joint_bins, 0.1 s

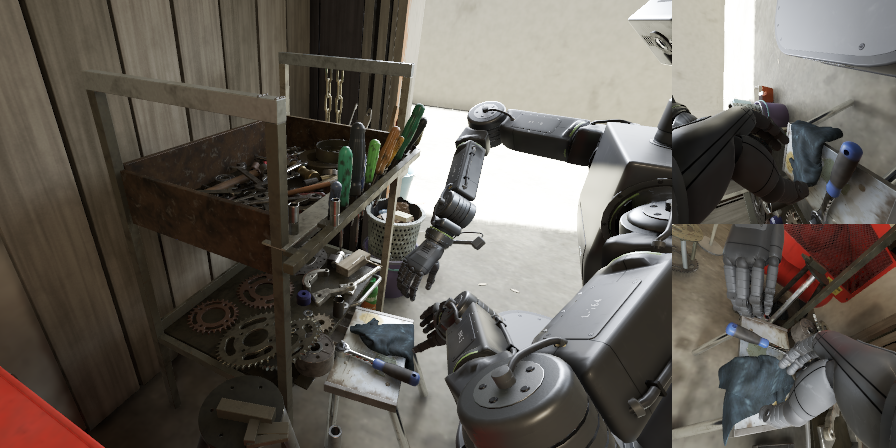R joints 91 30 -122 121 41 -34 51, 383 10 373, 1 0 -100, 40 92 0, 48, tips 13 9 105, 18 69 106, 3 70 105, -10 70 102, -23 72 92. L joints 72 70 -118 140 21 -31 -13, 333 143 358, 57 1 -82, 16 98 12, 48, tips 13 -9 105, 18 -69 106, 3 -70 105, -10 -71 102, -23 -72 92. Torso joints 239. Camera 256 725 921, 39 -79 -48, -89 -46 4

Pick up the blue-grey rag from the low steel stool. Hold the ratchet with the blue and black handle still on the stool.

130 128 128 129 130 128 128 152 128 128 128 128 128 128 128 128 128 128 128 128 128 128 128 131 129 127 130 131 127 127 152 128 128 128 128 128 128 128 128 128 128 128 128 128 128 128 121
